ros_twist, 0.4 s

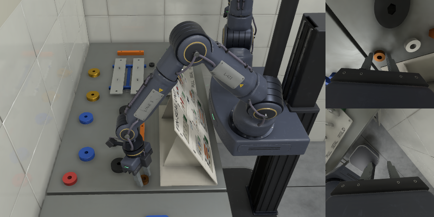R 29 -441 1043, 0 -1 -100, -65 -76 0, 43. L 448 309 878, -18 10 -98, -50 -86 0, 40. Base. Camera 405 976 1759, -2 -76 -65, -100 3 0

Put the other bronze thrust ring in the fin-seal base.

right_twist: {linear: {x: 0.000, y: 0.000, z: 0.000}, angular: {x: 0.00, y: 0.00, z: 0.00}}
right_gripper: {position: 0.043}
left_twist: {linear: {x: 0.000, y: 0.000, z: 0.013}, angular: {x: 0.00, y: 0.01, z: 0.00}}
left_gripper: {position: 0.000}
cmd_vel: {linear: {x: 0.000, y: 0.000}, angular: {z: 0.000}}
